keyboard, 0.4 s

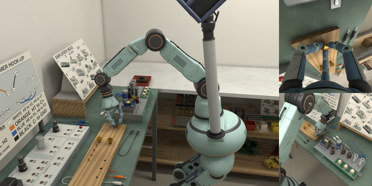R -142 767 1253, 25 91 -32, 58 -40 -71, 16, tips 0 -16 146, 13 8 147, -14 8 146. Base. Camera 1668, -1 42 91, 100 1 0

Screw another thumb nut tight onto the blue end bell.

> f3 x15 thumb 0 4 -2 index -3 -3 -2 middle 3 -2 -2
